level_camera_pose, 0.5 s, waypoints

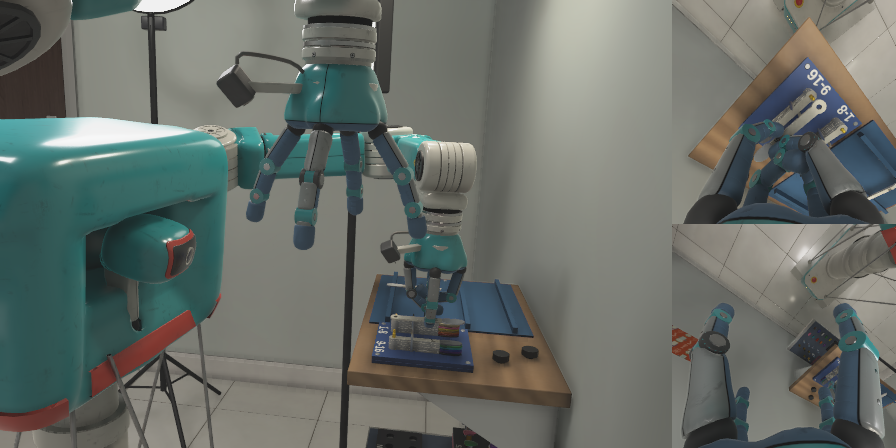R 1 98 484, 0 100 0, 29 0 96, 126, tips 0 -73 123, 72 0 123, 0 72 123, -72 0 123. L 143 296 770, -3 100 1, -99 -3 15, 0, tips 0 -12 106, 10 0 123, 0 16 78, -11 0 122. Base. Camera 355, 1 21 98, 100 -3 0
R500525371500600500529500596126t500500500i500500500m500500500r500500500 L536574443497600501401497515000t500500500i500500500m500500500r500500500 B500500500

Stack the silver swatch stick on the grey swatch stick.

L535580442t500498498i495500497m500502501r506500498
